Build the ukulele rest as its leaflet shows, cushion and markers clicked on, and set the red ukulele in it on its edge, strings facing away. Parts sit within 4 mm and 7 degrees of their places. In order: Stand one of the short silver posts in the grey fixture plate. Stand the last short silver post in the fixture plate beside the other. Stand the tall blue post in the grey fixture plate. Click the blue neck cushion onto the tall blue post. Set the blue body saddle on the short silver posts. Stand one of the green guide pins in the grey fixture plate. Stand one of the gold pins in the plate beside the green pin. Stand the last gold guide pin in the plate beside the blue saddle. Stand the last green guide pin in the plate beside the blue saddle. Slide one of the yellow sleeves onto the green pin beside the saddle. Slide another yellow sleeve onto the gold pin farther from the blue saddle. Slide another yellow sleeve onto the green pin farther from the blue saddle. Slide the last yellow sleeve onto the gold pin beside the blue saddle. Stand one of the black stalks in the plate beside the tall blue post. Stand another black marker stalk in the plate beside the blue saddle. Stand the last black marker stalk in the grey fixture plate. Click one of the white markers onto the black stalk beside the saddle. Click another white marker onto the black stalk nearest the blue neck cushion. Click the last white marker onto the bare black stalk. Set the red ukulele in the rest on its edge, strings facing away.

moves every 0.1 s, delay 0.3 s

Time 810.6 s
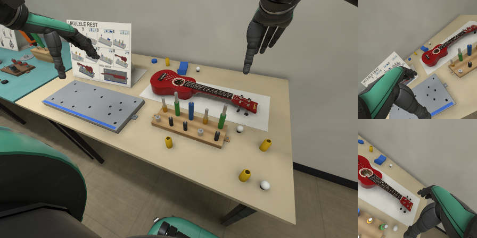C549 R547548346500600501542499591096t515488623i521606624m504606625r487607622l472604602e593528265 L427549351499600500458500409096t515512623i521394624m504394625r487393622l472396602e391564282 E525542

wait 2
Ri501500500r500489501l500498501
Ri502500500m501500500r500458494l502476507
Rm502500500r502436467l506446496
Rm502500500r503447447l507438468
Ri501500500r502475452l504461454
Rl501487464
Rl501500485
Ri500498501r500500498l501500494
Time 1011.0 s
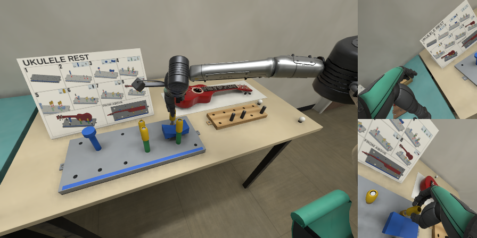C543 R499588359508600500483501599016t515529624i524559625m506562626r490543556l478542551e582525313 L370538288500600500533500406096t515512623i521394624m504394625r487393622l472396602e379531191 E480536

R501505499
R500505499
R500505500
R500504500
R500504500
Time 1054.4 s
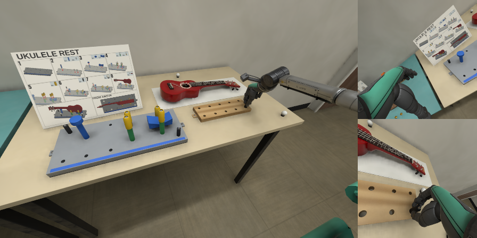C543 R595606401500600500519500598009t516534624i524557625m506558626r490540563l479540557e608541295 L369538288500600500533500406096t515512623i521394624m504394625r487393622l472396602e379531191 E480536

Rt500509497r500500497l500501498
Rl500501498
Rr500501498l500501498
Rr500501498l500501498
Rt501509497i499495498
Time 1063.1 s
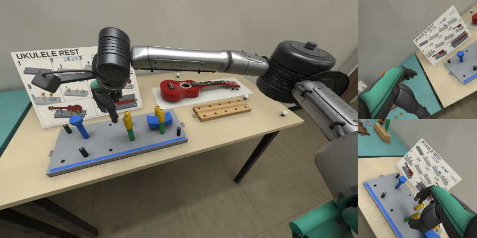C543 R460570334497600502438496578047t515516624i524578625m506577625r490541565l479540559e563530319 L369538288500600500533500406096t515512623i521394624m504394625r487393622l472396602e379531191 E480536

R552507516500510499500
R551506516500510499500
R551505516499510499500
R551505516499510500500
R551505516500510500500
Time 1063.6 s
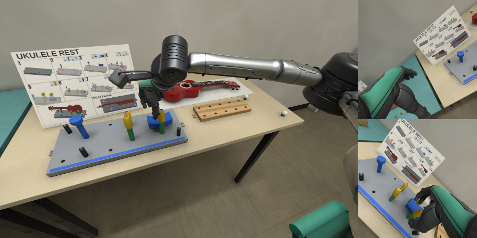C543 R488573343497600502453497588047t515516624i524578625m506577625r490540566l478539560e587532311 L369538288500600500533500406096t515512623i521394624m504394625r487393622l472396602e379531191 E480536

R551505517500511499500
R551504517499511499500
R551504516499511499500
R551505516500511499500
R551505516500511499500
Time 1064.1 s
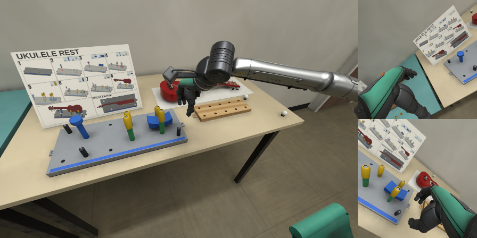C543 R516576352498600502471498596047t515516624i524578625m506577625r490540566l478539560e606534298 L369538288500600500533500406096t515512623i521394624m504394625r487393622l472396602e379531191 E480536

R551505517500511500500
R551505517500511500500
R551505516500511499500
R551505516499511499500
R551505517499511500500
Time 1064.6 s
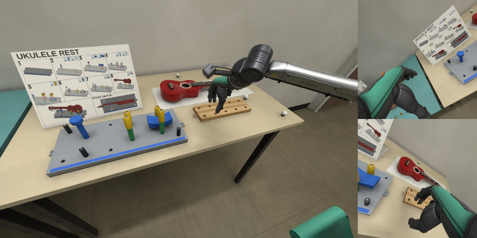C543 R545579361498600502491498600047t515516624i524578625m506577625r490540566l478539560e617535284 L369538288500600500533500406096t515512623i521394624m504394625r487393622l472396602e379531191 E480536

R551505517500510500500
R551505516500510499500
R551505516500510499500
R550504516500510499500
R551504516500510500500
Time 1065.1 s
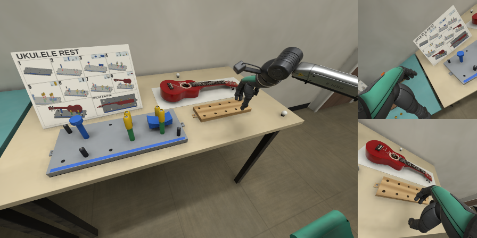C543 R573582369499600500511500599047t515516624i524578625m506577625r490540566l478539560e621535275 L369538288500600500533500406096t515512623i521394624m504394625r487393622l472396602e379531191 E480536

R551505517500510500500
R551505517501510499500
R550505516501509499500
R551504516500509499500
R551505517500508499500
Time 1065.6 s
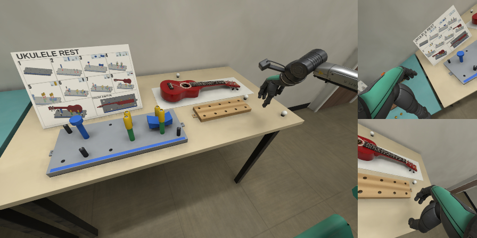C543 R604585379499600500531500595047t515516624i524578625m506577625r490540566l478539560e622534273 L369538288500600500533500406096t515512623i521394624m504394625r487393622l472396602e379531191 E480536

R550506517500508500500
R549510516500508500500
R547517516501507499500
R539528513501506499500e490504519
R528535509501506499500
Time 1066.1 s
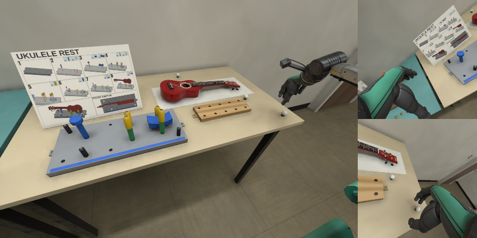C543 R631589387499600499545501589047t515516624i524578625m506577625r490540566l478539560e619536280 L369538288500600500533500406096t515512623i521394624m504394625r487393622l472396602e379531191 E480536

R516531506501504499500
R506526502
R501514501
hold
hold
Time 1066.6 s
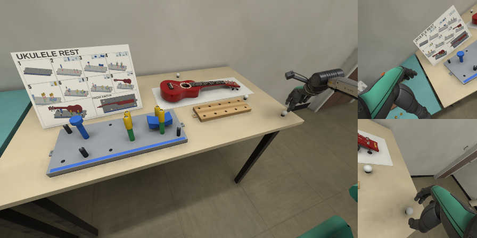C543 R642604391499600500551500586047t515516624i524578625m506577625r490540566l478539560e614539288 L369538288500600500533500406096t515512623i521394624m504394625r487393622l472396602e379531191 E480536

hold
hold
hold
R499500500
hold
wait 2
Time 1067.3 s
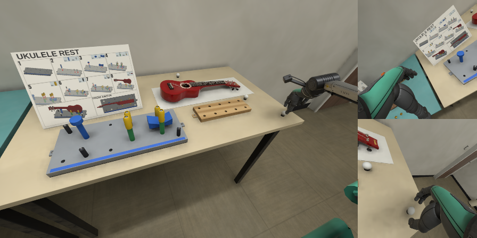C543 R642605391500600500551500586047t515516624i524578625m506577625r490540566l478539560e614540288 L369538288500600500533500406096t515512623i521394624m504394625r487393622l472396602e379531191 E480536

R501507500t500505500i500495500m500495500
R502513501
R501515501t500505500i500495500
R500513500t500504500i500495500m500495500
R500507499t500504500i500495500m500495500
R500502500t500504500i500495500
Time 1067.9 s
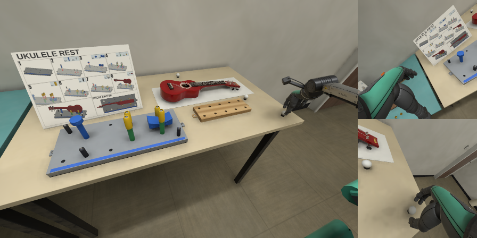C543 R642609391500600500551500586039t515520624i524574625m506573625r490540566l478539560e613541290 L369538288500600500533500406096t515512623i521394624m504394625r487393622l472396602e379531191 E480536

Rt500504500i500495500m500495500
Rt500504500i500495500m500495500
Rt500505500i500495500
Rt500505500i500495500m500495500
Rt499505500i500495500m500495500
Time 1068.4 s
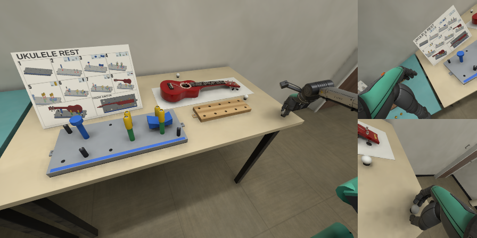C543 R643612391500600500551500586027t515525625i524567625m506567625r490540566l478539560e612542290 L369538288500600500533500406096t515512623i521394624m504394625r487393622l472396602e379531191 E480536

Rt499500500i500499500m500498500
Rt500508498i499497499m500498499l501500499
Rt502515495i499494498m500495497r500500497l501501497
Rt502521493i499492497m500492496
Rt502519494i499491497r500500497
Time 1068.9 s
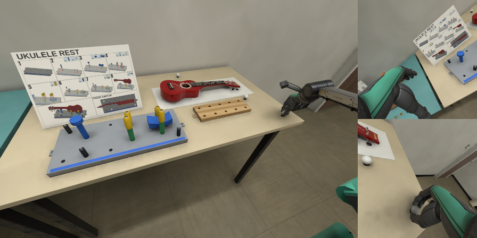C543 R642612391500600500551500586020t515527625i524562626m506562626r490540566l478539560e612542290 L369538288500600500533500406096t515512623i521394624m504394625r487393622l472396602e379531191 E480536

Ri498490497m500491496r500500497l501500498
Rl501500498
R499498499r500500497l500500498
R495490498r500501497l500500498
R489481496
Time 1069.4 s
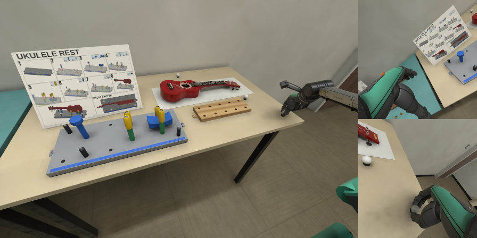C543 R643612391500600500551500586016t515531624i524562625m506562625r490540562l479540556e612542290 L369538288500600500533500406096t515512623i521394624m504394625r487393622l472396602e379531191 E480536

R475479492499499500500r500501497l500501498
R460482488499497500500
R453487485500497500500
R450490484500497500500r500501499l500501498
R449492484499496500500
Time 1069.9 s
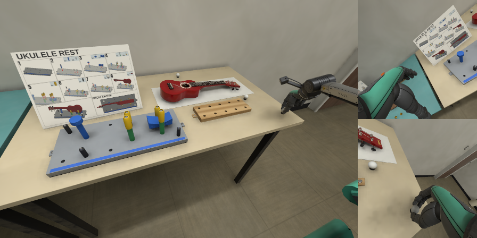C543 R634605389500600500550500587016t515530624i524561626m506562625r490541558l478540553e617538283 L369538288500600500533500406096t515512623i521394624m504394625r487393622l472396602e379531191 E480536

R449493483499496501500
R449494483499496501500t502518494r500501499
R449494484499496500500
R449494484499496500500
R449494484499496501500
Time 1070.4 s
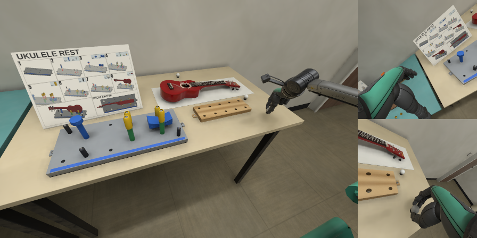C543 R607599380500600500544499590016t515530624i524561625m506562625r490542557l478542551e620536277 L369538288500600500533500406096t515512623i521394624m504394625r487393622l472396602e379531191 E480536

R449494484499495501500
R449493484499495500500
R450493484499496500500
R450494484500496500500
R450493484500495501500e489498519
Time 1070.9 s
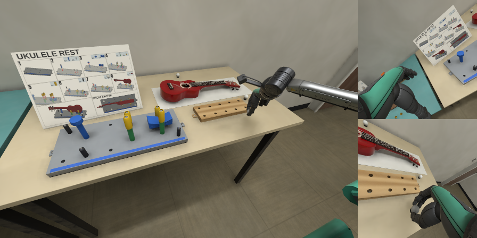C543 R580596372500600500537500593016t515531624i524561626m506562625r490543556l478542551e619537280 L369538288500600500533500406096t515512623i521394624m504394625r487393622l472396602e379531191 E480536

R450493484499495501500e487498520
R450492485500496500500
R450494483499496500500
R450492484499496500500
R450493484500496500500
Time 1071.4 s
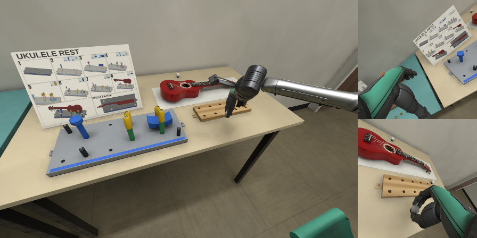C543 R552592364500600500529500596016t515531624i524561626m506562625r490543556l478542551e613537290 L370538288500600500533500406096t515512623i521394624m504394625r487393622l472396602e379531191 E480536

R450494485500496500500
R450495485500497500500e468498527
R452498485499497500500
R456502486
R468509489500498501500
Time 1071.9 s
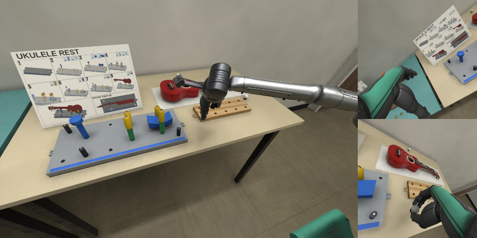C543 R525589355501600500522500597016t515531624i524561626m506562625r490543556l478542551e598538304 L370538288500600500533500406096t515512623i521394624m504394625r487393622l472396602e379531191 E480536

R481512494
R492509497t503518494m499491496
hold
hold
hold
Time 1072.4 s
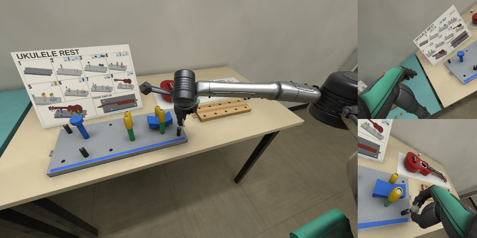C543 R507592350500600499519500598016t515531624i524561626m506562625r490543556l478542551e587540311 L369538288500600500533500406096t515512623i521394624m504394625r487393622l472396602e379531191 E480536

R500500500
R499501500501500499500
R499502500
R499504500
R500505500
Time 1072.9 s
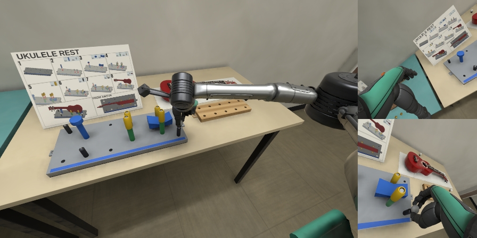C543 R507593350500600500519500598016t516531624i524562626m505561625r490543556l478542551e586540312 L369538288500600500533500406096t515512623i521394624m504394625r487393622l472396602e379531191 E480536

R500505499
R500505500
R500505500
R500504500
R500504499
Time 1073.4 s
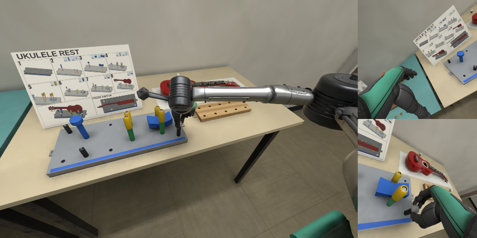C543 R506595350501600500519499598016t516531624i524562626m505561625r490543556l478542551e586541312 L369538288500600500533500406096t515512623i521394624m504394625r487393622l472396602e379531191 E480536

R501505499
Rt501518494i499489496m500492497
hold
R500504500
R500500501500500500500
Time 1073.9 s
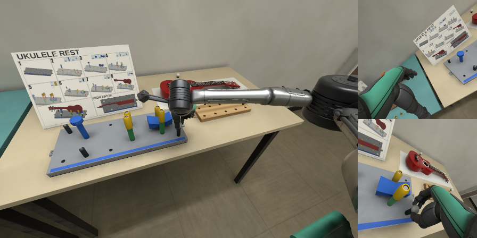C543 R506596350501600501519499598016t516531624i524562626m505561624r490543556l478542551e586541312 L369538288500600500533500406096t515512623i521394624m504394625r487393622l472396602e379531191 E480536

R500500500
hold
hold
hold
hold
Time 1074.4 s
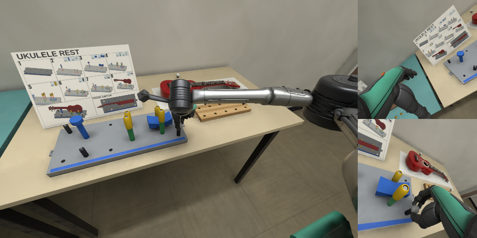C543 R506596350500600501519499598016t516530624i525561625m506561625r490543556l478542551e586541312 L369538288500600500533500406096t515512623i521394624m504394625r487393622l472396602e379531191 E480536

R500501500499500500500t502517495i497491497
R500500500t501508498i499496499m500496499
Rt500499500i501500500m500501500
R500499500i501501500
R501497500t500499500i500502500m500502500
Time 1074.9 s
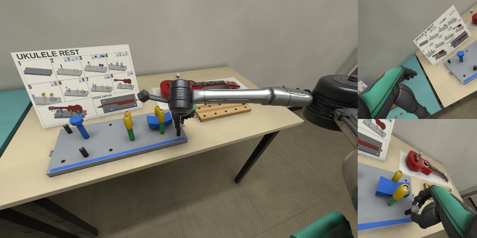C543 R506596350500600500519499598016t516530624i524561625m505561625r490543556l478542551e586541312 L369538288500600500533500406096t515512623i521394624m504394625r487393622l472396602e379531191 E480536

R502488500t500499500i500502500m500502500
R506479502t500497500i500503500m500503500
R521479507500501500500t500491500i500510500m500509500r500498503l500499501
R538485513t500488500i499514500m500513500r500498506l501498505
R548492517500502500500r500498506l500499504
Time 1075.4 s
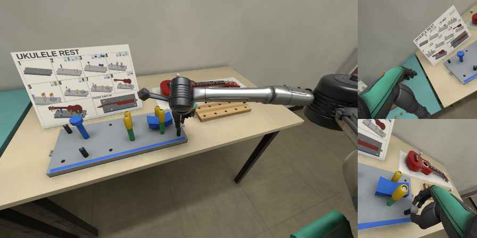C543 R507591350500600500519500598022t515528624i525564625m506564625r490543556l478542551e587539311 L369538288500600500533500406096t515512623i521394624m504394625r487393622l472396602e379531191 E480536

R552498517500502500500m501507500r500500503l501499506
R553502517500502500500r500500502
R552503518500502500500r500500502l501499504
R552503518500503500500r500499503l500500502
R552503518500503500500r500500502l500500502
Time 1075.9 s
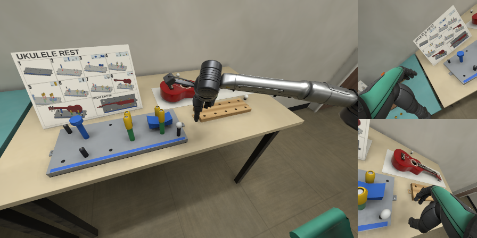C543 R529587357500600500522500598047t515516624i524578625m506577625r490540562l478540556e605537298 L369538288500600500533500406096t515512623i521394624m504394625r487393622l472396602e379531191 E480536

R551503517500502500500r500500502
R548503516500502500500
R539502513
R527501509
R514500504
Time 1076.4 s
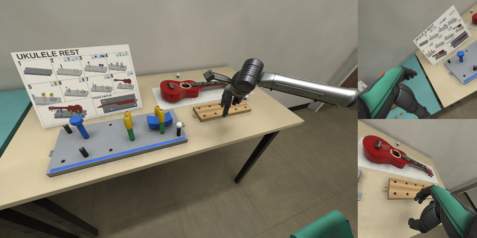C543 R560590368500600499527500596048t515516624i524578625m507578625r490540566l479539560e616537285 L369538288500600500533500406096t515512623i521394624m504394625r487393622l472396602e379531191 E480536

R504500501
hold
hold
hold
B504501500
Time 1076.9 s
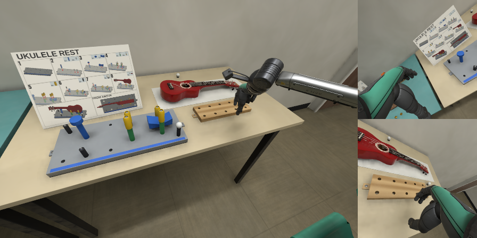C543 R568590370500600500527500596048t515516624i524578625m507578625r490540566l479539560e618536282 L369538288500600500533500406096t515512623i521394624m504394625r487393622l472396602e379531191 E480536

B511503500
B518505500
B525507500
B531509499
B535510499
B537511500
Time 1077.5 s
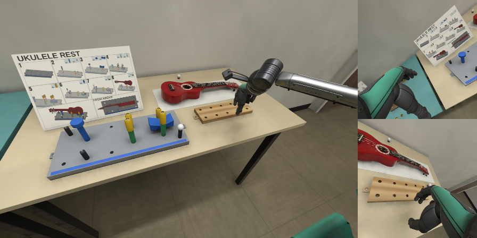C543 R567590370500600500527500596048t515516624i524578625m507578625r490540566l479539560e617536284 L369538288500600500533500406096t515512623i521394624m504394625r487393622l472396602e377531193 E480536

B539511500
B539511499
B537510499
B533510499
B529508500
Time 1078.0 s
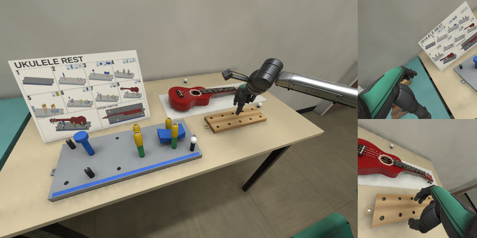C543 R568590370500600500527500596048t515516624i524578625m507578625r490540566l479539560e617536284 L369538288500600500533500406096t515512623i521394624m504394625r487393622l472396602e377531193 E480536

B523506500
B516504500
B508503500
hold
hold
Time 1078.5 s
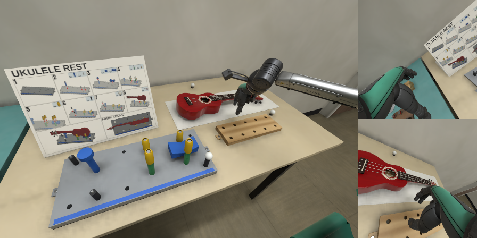C543 R568590370501600500527500596048t515516624i524578625m507578625r490540566l479539560e618536281 L370538288500600499533499406096t515512623i521394624m504394625r487393622l472396602e379531190 E480536

hold
hold
hold
hold
hold
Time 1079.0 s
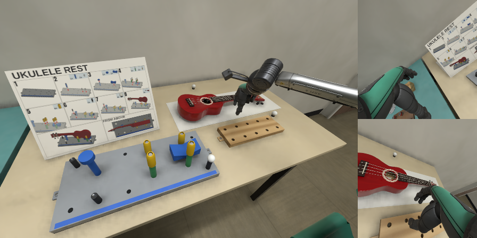C543 R568590370500600500527500596048t515516624i524578625m507578625r490540566l479539560e618536282 L369538288500600500533500406096t515512623i521394624m504394625r487393622l472396602e378531191 E480536

R502500500
R511501503
R523503508500501500500
R535505512
R545506515500502500500
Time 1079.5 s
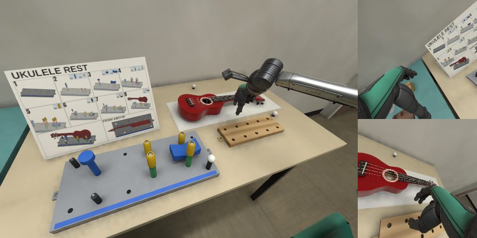C543 R570590371500600500527500596048t515516624i524578625m507578625r490540566l479539560e618536281 L369538288500600500533500406096t515512623i521394624m504394625r487393622l472396602e379531191 E480536

R549507516
R550507516501502500500
R551506517501503500500
R550506517
R550507517501502500500
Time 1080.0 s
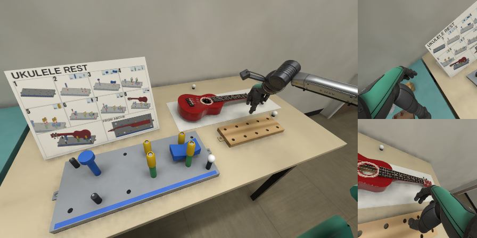C543 R590593377500600499529501596048t515516624i524578625m507578625r490540566l479539560e620536277 L369538288500600500533500406096t515512623i521394624m504394625r487393622l472396602e379531191 E480536

R550509516501503500500
R547512515
R543515514500502500500
R530518510
R517517506
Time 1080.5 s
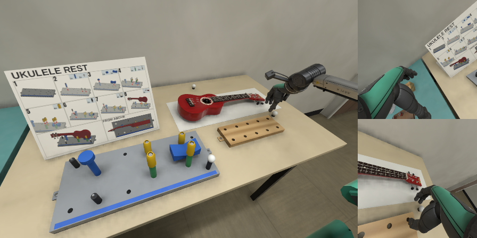C543 R618598386500600500534500594048t515516624i524578625m507578625r490540566l479539560e619537280 L369538288500600500533500406096t515512623i521394624m504394625r487393622l472396602e379531191 E480536

R507511502
hold
hold
hold
R500507502t500503500i500497500m500498500
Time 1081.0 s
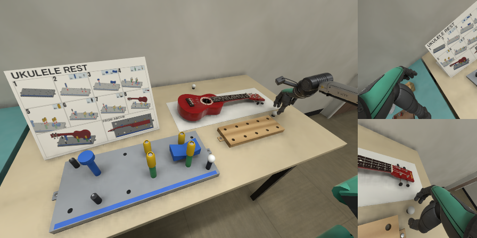C543 R629605390499600500535501594048t515516624i524578625m507578625r490540566l479539560e616539284 L369538288500600500533500406096t515512623i521394624m504394625r487393622l472396602e379531191 E480536

R501514503t500505500i500495500m500495500
R500516503i500495500
R500513501501500499500t499504500i500495500m500495500
R500507500t499504500i500495500m500496500
R500502499i500495500m500496500
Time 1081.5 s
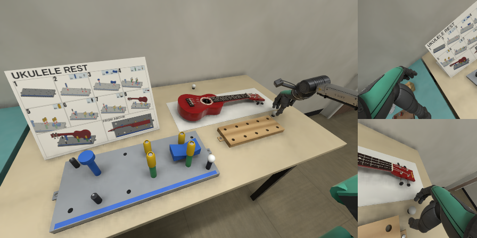C543 R629610391500600500535500594040t516519624i524574625m507574625r490540566l479539560e615541286 L369538288500600500533500406096t515512623i521394624m504394625r487393622l472396602e379531191 E480536

Rt500504500i500495500m500496500
Rt500504500i500495500m500496500
Rt500504500i500495500m500496500
Rt500504500i500494500m500496500
Rt500504500i500494500m500496500
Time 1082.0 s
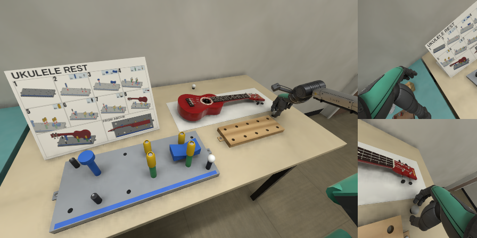C543 R630612391501600501535499594029t515524624i524567625m506569625r490540566l479539560e615541286 L369538288500600500533500406096t515512623i521394624m504394625r487393622l472396602e379531191 E480536

Rt500505500i500494500m500496500
Rt501500500i499499500m500496501
Rm500495500
Rt500503499i499496499m500499500
Rt500511497i499493498m500498498r500500499l500500499
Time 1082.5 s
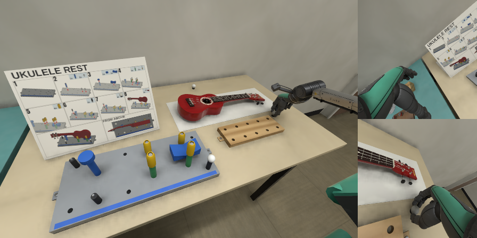C543 R630612391501600501535499594019t515528625i525561626m506563625r490540566l479539560e615541286 L369538288500600500533500406096t515512623i521394624m504394625r487393622l472396602e379531191 E480536

Rt500517496i499491498m500497498r500500497l500500497
Rt501517496m499495498l501500497
Ri499491497m499495498r500500497
Rm499494497r500500497l501501497
hold
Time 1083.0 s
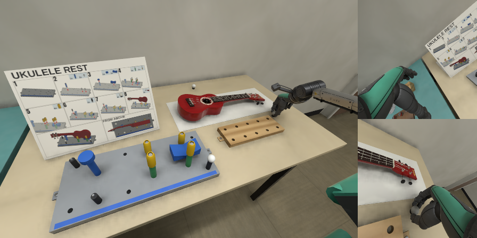C543 R630612391501600501535499594017t514529624i524560626m507562625r490540564l479539558e615541286 L369538288500600500533500406096t515512623i521394624m504394625r487393622l472396602e379531191 E480536

Rt503515496i498491497r500500497
Rt503516495r500500497l500500498
Rl500500498
Rt503517495i497491497r500501498l500500498
R500499500i497490497m500494498l500501498
